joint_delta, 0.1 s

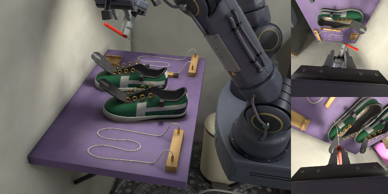R joints -19 24 -31 89 26 60 -68, 532 -193 194, 23 46 -85, -74 65 15, 11. L joints -11 34 22 71 6 67 -64, 499 -62 300, -1 -64 -77, 100 -2 0, 30. Torso joints 474. Base. Camera 210 913 645, 18 -82 -54, -98 -22 0

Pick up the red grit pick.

R552507546493540569284489 L496507499508498484501500
